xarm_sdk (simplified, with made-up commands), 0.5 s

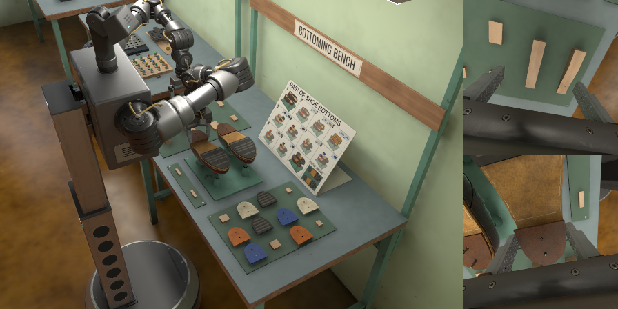R 365 42 150, 0 0 -100, -100 -6 0, 73. L 401 268 191, 0 0 -100, -100 -5 0, 108. Base. Camera -173 -1308 1315, 34 67 -66, 89 -46 0
right.set_servo_cartesian([365.5, 42.4, 150.3, 179.9, 0.2, -86.7])
right.set_gripper_position(565)
left.set_servo_cartesian([401.2, 268.2, 191.4, 180.0, 0.1, -87.4])
left.set_gripper_position(834)
base.move(0.0, 0.0, 0.0)

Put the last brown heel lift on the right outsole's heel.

right.set_servo_cartesian([365.6, 42.1, 137.6, 180.0, 0.2, -86.7])
right.set_gripper_position(543)
left.set_servo_cartesian([401.5, 268.1, 191.5, 180.0, 0.1, -87.4])
